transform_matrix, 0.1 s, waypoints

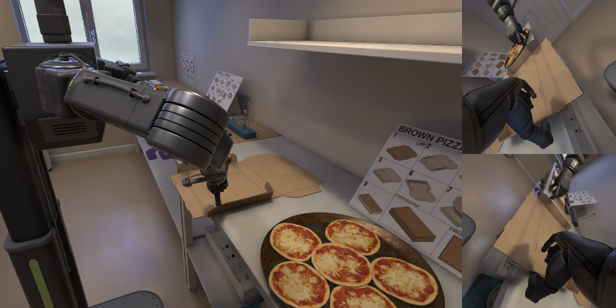R 391 -168 915, 17 -6 -98, 24 97 -1, 32, tips 12 9 91, 13 70 92, 5 36 62, -9 34 56, -18 33 50. L 384 153 914, 17 6 -98, -26 97 1, 32, tips 13 -9 91, 13 -69 92, 5 -37 62, -8 -34 55, -18 -33 50. Base. Camera 133 -840 1380, 38 83 -40, 91 -41 0
right matrix: -0.956 0.237 0.172 0.391 0.231 0.971 -0.057 -0.168 -0.181 -0.015 -0.983 0.915; gripper: 0.032; thumb: 0.012 0.009 0.091; index: 0.013 0.070 0.092; middle: 0.005 0.036 0.062; ring: -0.009 0.034 0.056; little: -0.018 0.033 0.050
left matrix: -0.950 -0.260 0.173 0.384 -0.253 0.965 0.060 0.153 -0.183 0.013 -0.983 0.914; gripper: 0.032; thumb: 0.013 -0.009 0.091; index: 0.013 -0.069 0.092; middle: 0.005 -0.037 0.062; ring: -0.008 -0.034 0.055; little: -0.018 -0.033 0.050
base: 0.000 0.000 0.000

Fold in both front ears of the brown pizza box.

right matrix: -0.960 0.227 0.166 0.384 0.221 0.974 -0.053 -0.170 -0.173 -0.015 -0.985 0.914; gripper: 0.031; thumb: 0.013 0.009 0.091; ring: -0.009 0.033 0.056; little: -0.018 0.033 0.051
left matrix: -0.953 -0.255 0.163 0.377 -0.248 0.967 0.059 0.155 -0.173 0.016 -0.985 0.913; thumb: 0.012 -0.009 0.091; middle: 0.005 -0.036 0.062
